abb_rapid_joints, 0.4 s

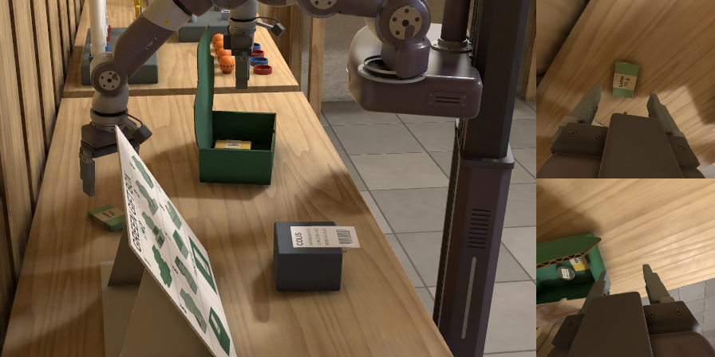R joints 2 38 13 111 -1 18 -8, 418 -205 936, 0 0 -100, 11 -99 0, 60. L joints 17 71 1 63 6 43 -60, 579 331 888, 7 -5 -100, -64 -77 0, 83. Torso joints 785. Base. Camera 69 1725 1568, 13 -90 -42, -99 -15 2
T_ROB_R: MoveAbsJ [2.5,38.3,12.6,111.1,-0.8,18.3,-8.0], vmax, fine, tool0;
T_ROB_R: g_MoveTo 59.9;
T_ROB_L: MoveAbsJ [16.9,70.8,1.5,62.5,5.6,42.6,-60.4], vmax, fine, tool0;
T_ROB_L: g_MoveTo 83.2;
Set_torso [785.2];
Set_base [0.0,0.0,0.0];

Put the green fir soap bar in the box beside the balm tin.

T_ROB_R: MoveAbsJ [2.5,38.6,12.5,110.7,-0.8,18.5,-8.1], vmax, fine, tool0;
T_ROB_L: MoveAbsJ [16.8,71.2,1.3,62.0,5.5,42.9,-60.3], vmax, fine, tool0;
Set_base [0.0,-0.1,0.0];
